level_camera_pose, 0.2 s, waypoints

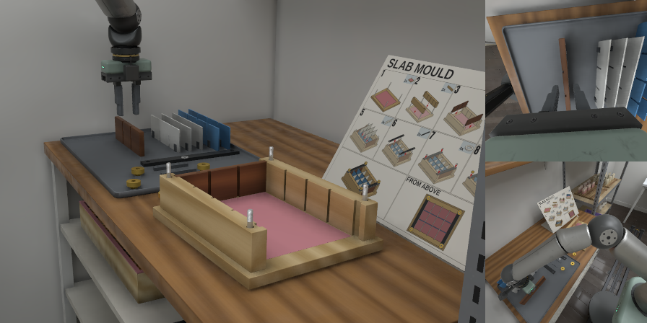R -274 302 1434, 0 100 0, 88 0 48, 28. Base. Camera 400, 0 29 96, 100 -2 0
R432575608500600500588500548028 B500500500

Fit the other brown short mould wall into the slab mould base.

R432578608
